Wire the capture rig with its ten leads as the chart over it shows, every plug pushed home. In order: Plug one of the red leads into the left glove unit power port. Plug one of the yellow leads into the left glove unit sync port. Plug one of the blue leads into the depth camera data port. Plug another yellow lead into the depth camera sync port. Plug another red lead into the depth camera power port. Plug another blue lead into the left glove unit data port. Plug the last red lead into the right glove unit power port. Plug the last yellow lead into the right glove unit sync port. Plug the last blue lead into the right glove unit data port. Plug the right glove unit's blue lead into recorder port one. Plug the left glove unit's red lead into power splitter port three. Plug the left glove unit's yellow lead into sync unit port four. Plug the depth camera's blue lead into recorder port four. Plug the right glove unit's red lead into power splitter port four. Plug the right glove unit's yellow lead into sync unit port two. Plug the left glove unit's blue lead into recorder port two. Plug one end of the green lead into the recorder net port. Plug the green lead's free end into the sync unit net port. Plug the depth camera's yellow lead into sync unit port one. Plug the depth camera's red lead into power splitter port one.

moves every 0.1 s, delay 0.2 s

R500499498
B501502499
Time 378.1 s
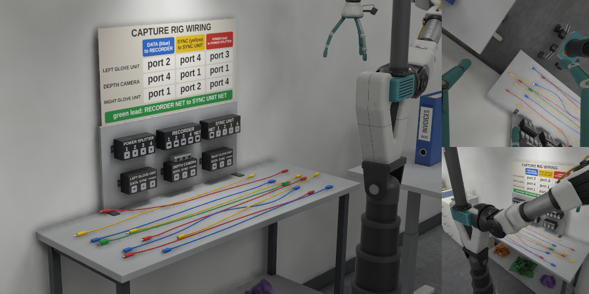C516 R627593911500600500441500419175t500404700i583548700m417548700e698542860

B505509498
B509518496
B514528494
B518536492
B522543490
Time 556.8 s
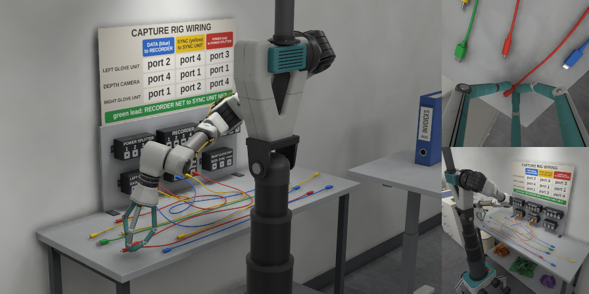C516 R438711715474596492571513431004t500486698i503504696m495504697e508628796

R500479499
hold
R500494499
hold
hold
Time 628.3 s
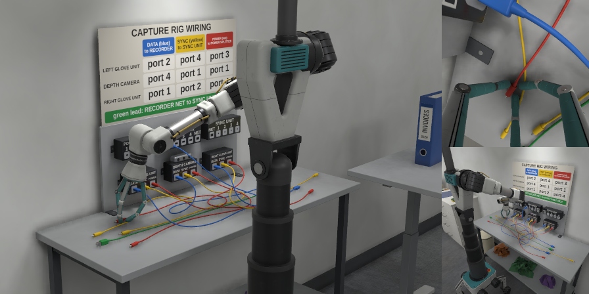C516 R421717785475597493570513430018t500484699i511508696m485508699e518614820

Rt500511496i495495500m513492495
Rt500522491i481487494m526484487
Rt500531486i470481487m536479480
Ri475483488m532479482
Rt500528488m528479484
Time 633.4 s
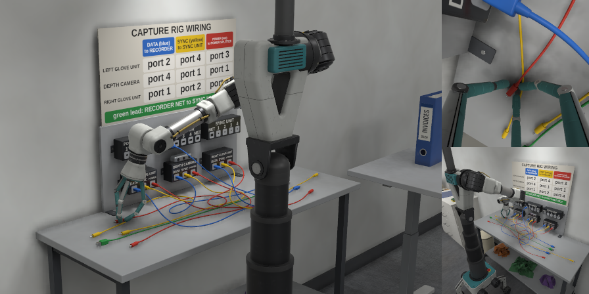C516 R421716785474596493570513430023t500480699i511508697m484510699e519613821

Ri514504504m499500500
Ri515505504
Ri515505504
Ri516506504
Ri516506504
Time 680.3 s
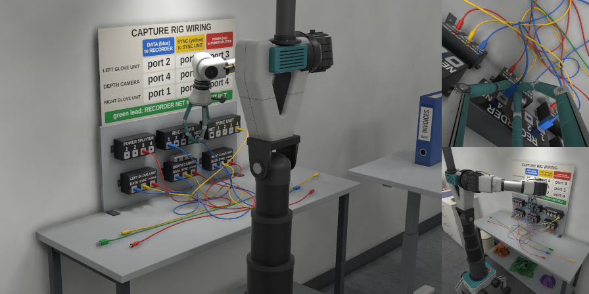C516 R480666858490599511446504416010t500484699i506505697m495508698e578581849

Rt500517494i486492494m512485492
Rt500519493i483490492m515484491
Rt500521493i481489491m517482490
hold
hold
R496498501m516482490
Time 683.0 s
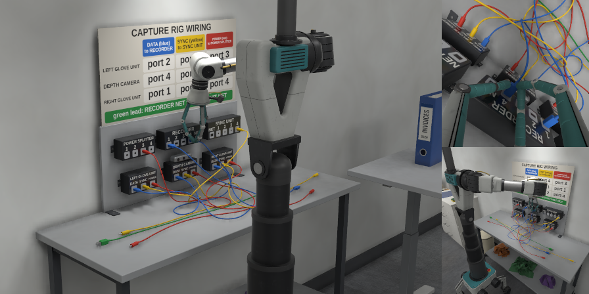C516 R478666860490599511446504416012t500484699i509503697m507509695e575582849

R489497505
R490497504
R494498500
R498499497
R498499496
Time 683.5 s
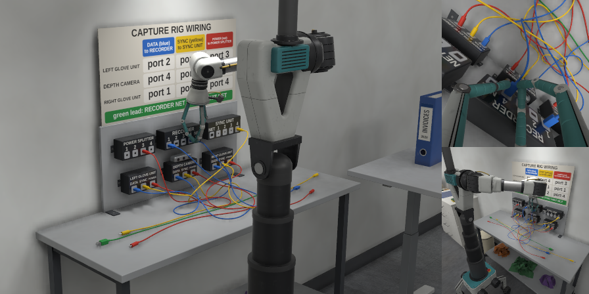C516 R478666860490599511446504416013t500484699i510503697m508509695e575582849

R498499496
hold
hold
R498499497m510484493
Rt500516495i486495494m503488496
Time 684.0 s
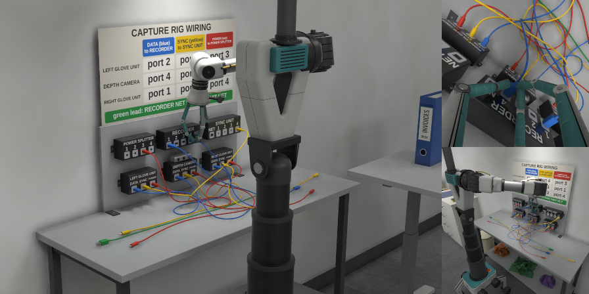C516 R478666859490599511446504416011t500483699i509502697m506509695e576582849

R499499496t500505499i499502500m489496502
R500499495t500497500i508507502m479502504
R500498495t500496500i510508502m477502504
R501496496t500497500i512507502m477505504
R501492497i504502501m478504503
R502488496m478502502
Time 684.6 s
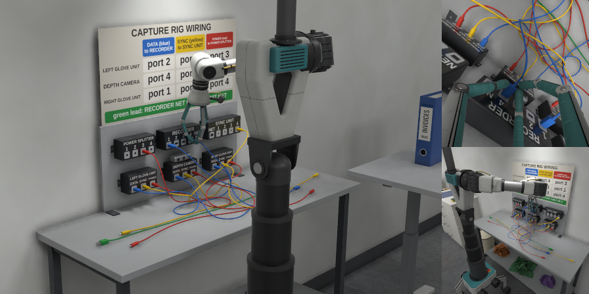C516 R479666858490599511446504416021t500479699i516510699m495510697e577582849

R501489497m480500502
Ri499499500m482499502
Rm485498502
hold
R498497501m487497501
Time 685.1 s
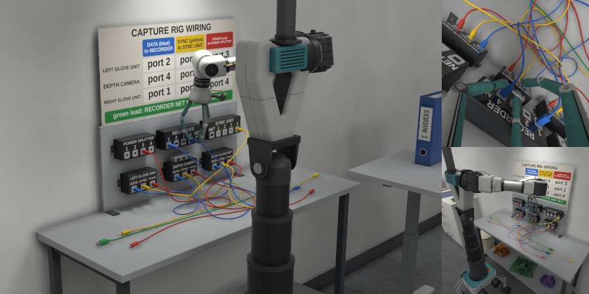C516 R480664856490599511447504415031t500479699i518510700m481513700e578581849

Rm488496501
R502493498500503500500i499500500m497498500
R509485493500505500500t500505499i492496498m506495498
R522483490500507500500t500513496i484491494m516490494
R537488490500507500500t500519493i476486490m526486490e535491496
R543495493501510499500t500496502i506503502m498502502
R540501497501515499500i513508505m490507505
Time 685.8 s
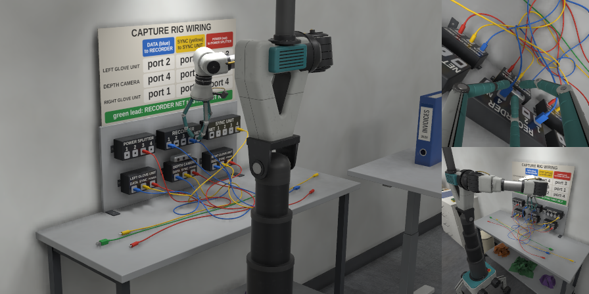C516 R484660855490599512442504418006t500489696i506504695m491505696e585579848

R538508501501520498500
R542514504501522498500
R549517507502523498500
R556519508502523499500
R558520509502523499500
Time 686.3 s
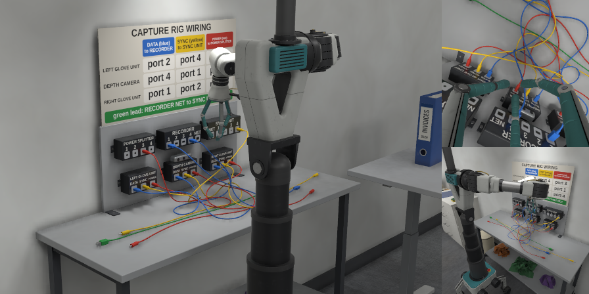C516 R503663856495599515424506435024t500481700i516509699m484509699e599579845

R559521509502523499500
R558522509502523498500
R558522509502523498500
R559521509502523498500
R559521510502523499500
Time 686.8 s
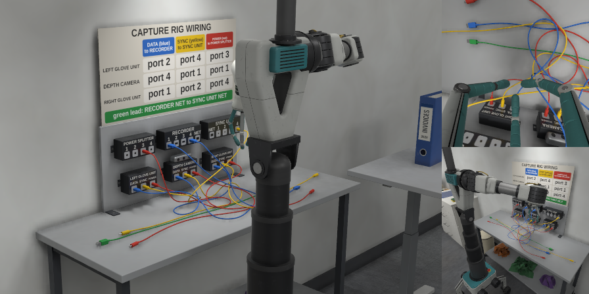C516 R526671860502598518408509462024t500481700i516509699m484509699e613580840

R559521510502523499500
R558521510502523499500
R558521510502523498500
R558521510502523498500
R556520509502523498500
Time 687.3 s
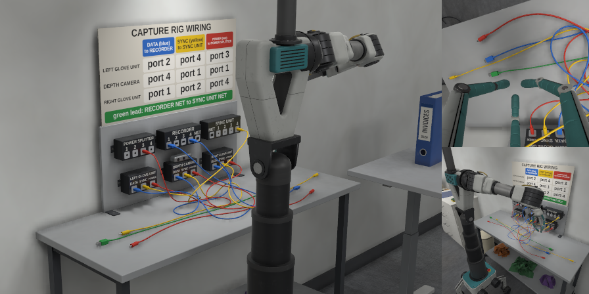C516 R554682866511598518401511500024t500481700i516509699m484509699e630577830

R550518508502523499500
R544517507502522499500
R539517507502520499500
R537520506502516499500
R535524506501512499500
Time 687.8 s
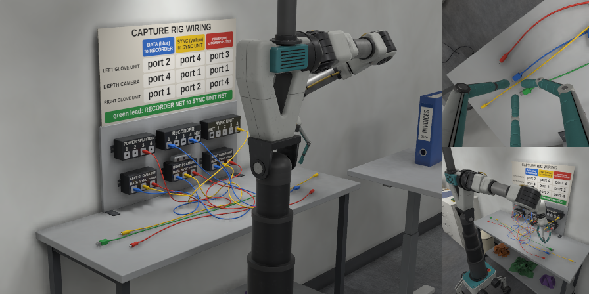C516 R577691871519597516407513533024t500481700i516509699m484509699e636574825

R531527505501508499500
R524527504501507499500
R515521502501505500500
hold
R503503498
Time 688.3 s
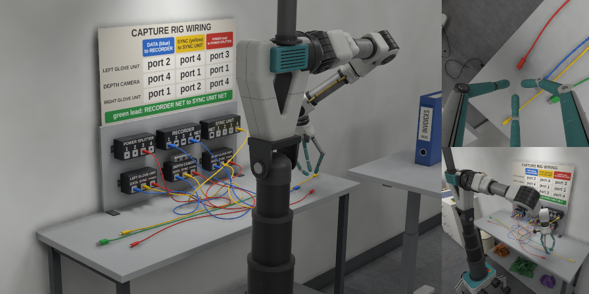C516 R590701873522596514413513547024t500481700i516509699m484509699e636575825

R501500498
hold
hold
R501501498500498500500
R502503497500496499500
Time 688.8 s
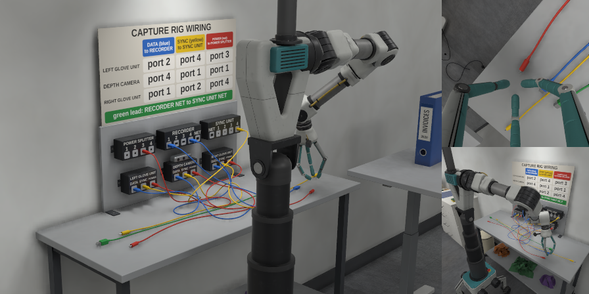C516 R592704874523596514414513550024t500481700i516509699m484509699e636576826

R503505496500494499500
R502506497500494499500
R501508497500496500500
R499510496
R495513490
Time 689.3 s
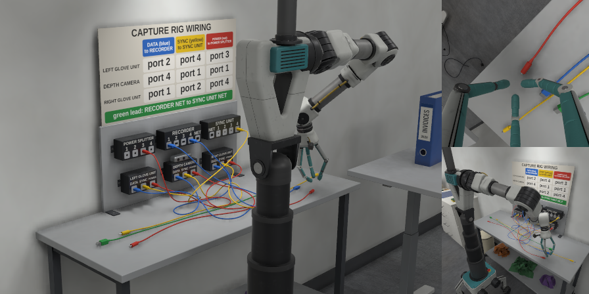C516 R593707873523596515411514544024t500481700i516509699m484509699e636576826

R492514483
R489511478
R489506478
R491504482
R494505488
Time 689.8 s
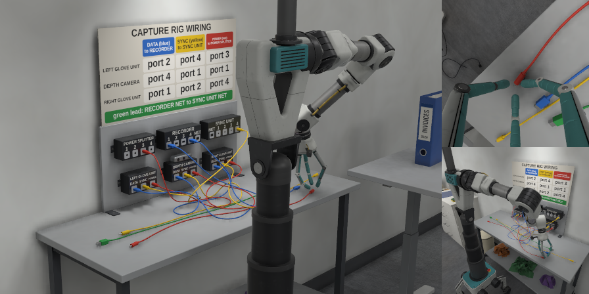C516 R590712868522596515411514543024t500481700i516509699m484509699e634578827

R498510494
R501514497
R503516499
R504515499
R505512499i504502503
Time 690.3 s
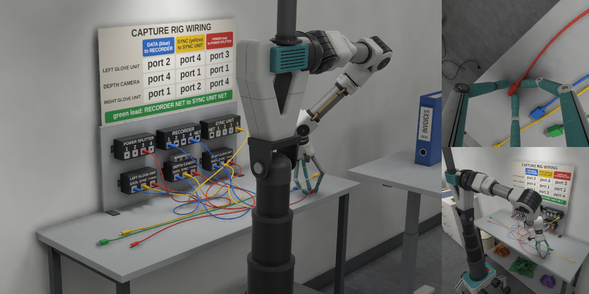C516 R588717864522596515411513543021t500481700i513507697m484509699e632581828

Ri507504505e495502504
Ri510506506
Ri511506507
Ri513507508
Ri514508508
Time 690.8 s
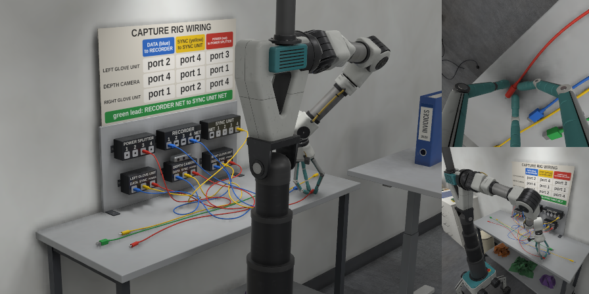C516 R588717864522596516411513543019t500481699i509505695m484509699e631581829

Ri516509509
Rt500505500i505503506m504498501
Ri503502505m504498500
R506510500t500505500i503502504m505498500
Rt500501500i506504504m505497500
hold
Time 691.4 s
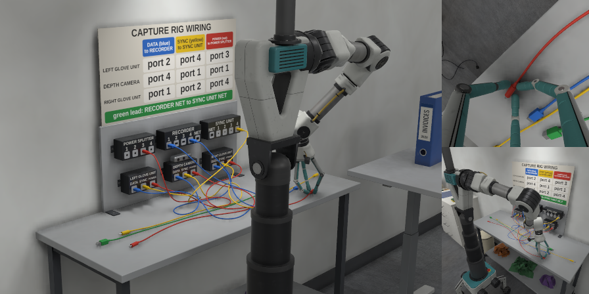C516 R588717864521596516411513543015t500484700i507504696m485509700e631581829

hold
Rm504498500
Rm504498500
hold
hold
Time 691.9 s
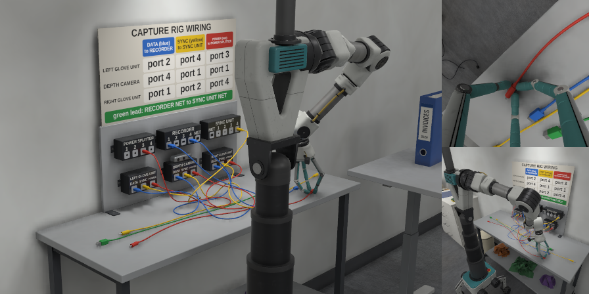C516 R588717865522596516411513543013t500484699i507504696m487507699e631581829

hold
hold
Rt500505498i499500501m507496498
Rt500517494i485492495m522488491
Rt500528488i472484486m535481482
Rt500529488i472481484m534481482
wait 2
R501507499
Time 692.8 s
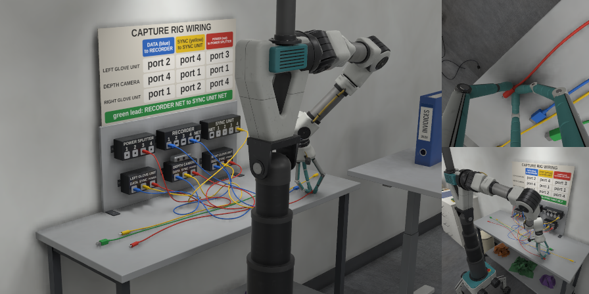C516 R589718865522596516411514544004t500488697i501505695m493505696e631581829

R501505499
R501502499
R501499499
R501495498
R501492498
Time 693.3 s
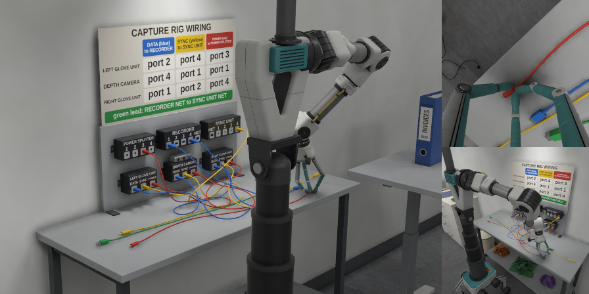C516 R589718865522596515411514543004t500488697i501505695m493505696e631581829

R500487498t500525490i478483487m528482485
R499484498t500519494i485487492m521486490
R500481498
R500478498t500519493
R500476499
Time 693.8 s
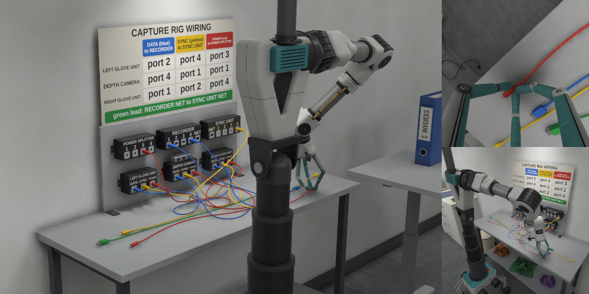C516 R590713865522596515411514543005t500488698i502505696m493505697e634578827

R500474499
R500478499
hold
hold
R499498498
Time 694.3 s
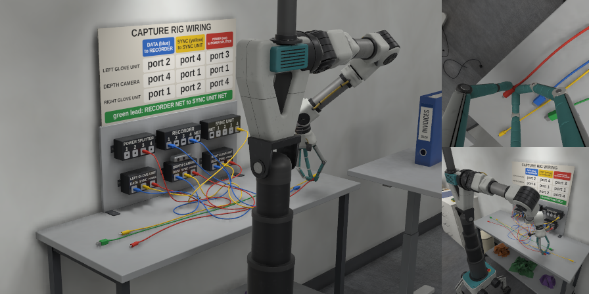C516 R590704865522596515411513543005t500487698i502505696m493505697e638575824

hold
hold
hold
R491489495500496500500
R481479491500493500500
R468468487500490500500
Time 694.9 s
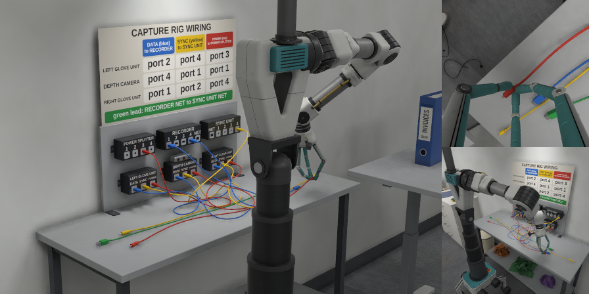C516 R589703864522596515410514542005t500487698i502505696m493505697e638575824

R460464483500488500500
R453464480500488500500
R449467479500488500500
R450473480500485499500
R453478480500481499500
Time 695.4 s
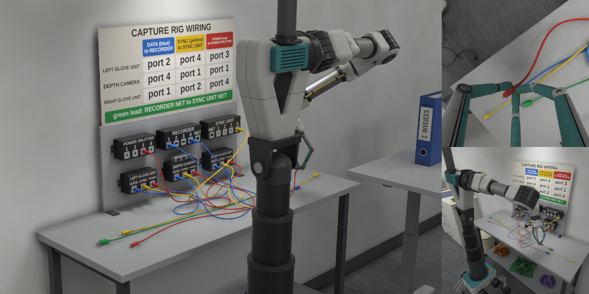C516 R572689858519596519405513527004t500487698i502505696m493505697e636575826

R451482479499479500500
R446483477499479500500
R442483476499480500500e467512522
R439483475500481500500e461511524
R439482475500481500500
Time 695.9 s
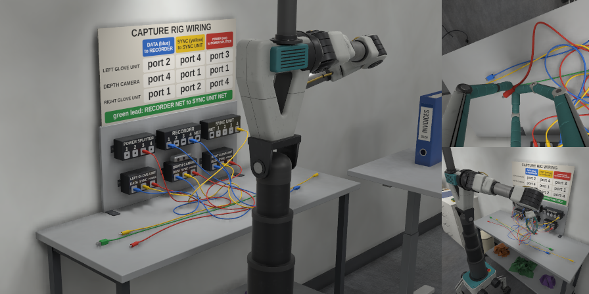C516 R549681849513597523401514498004t500487698i502505696m493505697e625580833

R439482474500481500500
R439483475500480500500t500520492i485487492m521485489
R439483475499480500500
R439483475499480500500
R439483475499481500500e445503514
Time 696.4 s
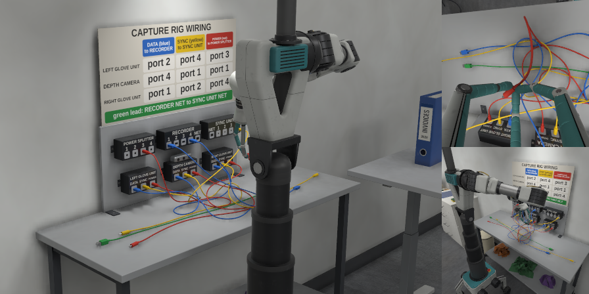C516 R525675839507597525405514472004t500488698i502505696m493505697e608584842

R439483475500481500500e445501512
R440483475500481500500e445499509
R440483475500481501500e446496506
R440483475500481501500e446496503
R439482476500480501500
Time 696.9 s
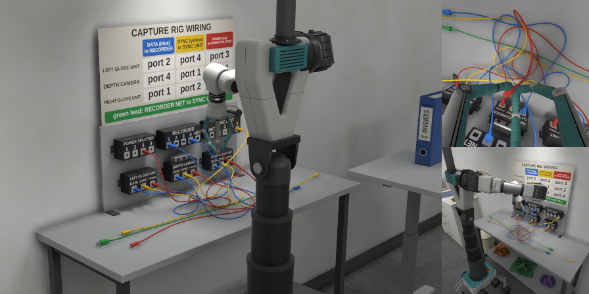C516 R495668828499597525419514444004t500488698i502505696m493505697e577586848

R440483476499480500500
R444484478499479500500
R449488481499479501500
R451492487500482501500
R453498493500487501500
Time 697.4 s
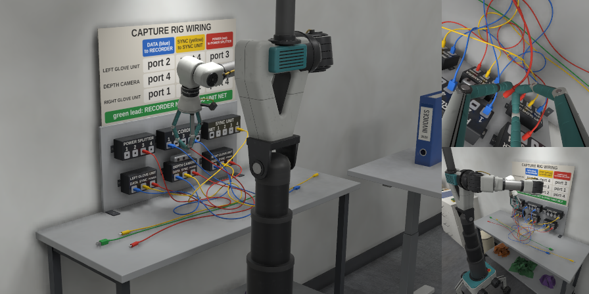C516 R470661818492597523439513422004t500488698i502505696m493505697e554584847

R456506501500492501500
R463512507500495500500
R473515511
R482514511i486488493m521484489e492502497
R490509507500499501500e498501499
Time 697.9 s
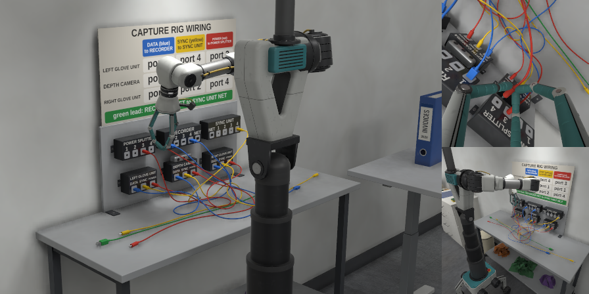C516 R452664819489597521450513414004t500488698i502505696m493505697e541586843

hold
hold
hold
hold
R498499501500501499500t500521492i485487492m522483488
R496499503499502497500
